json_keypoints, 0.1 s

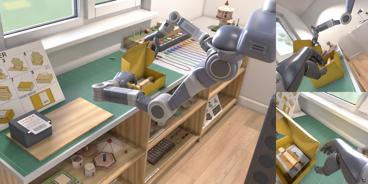R 651 -180 900, -16 33 -93, 93 37 -3, 52, tips 15 13 125, 21 80 125, 4 80 125, -13 81 122, -27 82 109. L 560 63 835, 5 -73 -68, -5 68 -73, 13, tips 15 -33 124, 21 -61 125, 4 -62 125, -12 -63 121, -28 -65 109. Base. Camera -250 1116 1572, 51 -70 -50, -78 -62 6
{"right": {"points": [670.9, -220.5, 1010.9, 617.8, -193.8, 900.6, 684.6, -167.2, 898.4], "thumb": [14.7, 13.3, 124.6], "index": [20.8, 80.1, 125.2], "middle": [4.1, 80.5, 125.4], "ring": [-12.5, 80.9, 121.9], "little": [-27.3, 82.3, 109.4]}, "left": {"points": [554.8, 151.1, 917.0, 559.5, 74.6, 823.2, 561.1, 51.9, 847.7], "thumb": [14.9, -33.3, 124.1], "index": [20.9, -61.2, 125.3], "middle": [4.2, -62.3, 125.4], "ring": [-12.5, -62.7, 121.4], "little": [-27.7, -64.7, 109.3]}, "base": [0.0, 0.0, 0.000]}

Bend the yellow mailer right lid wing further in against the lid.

{"right": {"points": [668.4, -210.2, 1011.0, 620.5, -182.9, 900.1, 677.2, -159.4, 898.4], "thumb": [15.2, 19.2, 124.0], "index": [20.8, 77.6, 125.2], "middle": [4.1, 78.5, 125.4], "ring": [-12.5, 78.9, 121.9], "little": [-27.3, 80.7, 109.4]}, "left": {"points": [553.6, 152.1, 906.7, 558.1, 76.3, 812.1, 559.9, 52.2, 838.2], "thumb": [14.7, -31.4, 124.6], "index": [20.9, -61.8, 125.5], "middle": [4.2, -61.5, 124.6], "ring": [-12.5, -62.7, 121.5], "little": [-27.7, -64.6, 109.3]}}
